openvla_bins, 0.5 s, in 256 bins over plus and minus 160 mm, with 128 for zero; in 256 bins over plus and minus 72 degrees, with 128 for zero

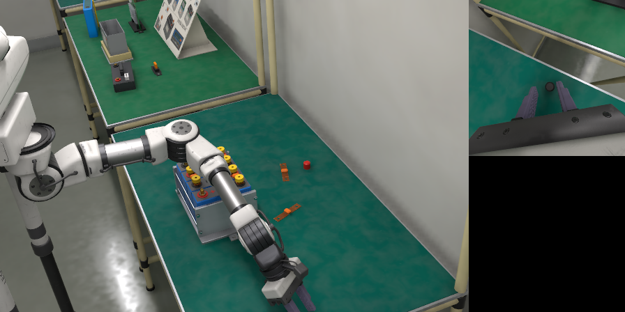R 163 362 1406, 51 82 25, -51 52 -68, 38. Base. Camera 1160, -8 -82 -57

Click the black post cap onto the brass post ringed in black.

130 133 128 127 126 125 87 128 128 128
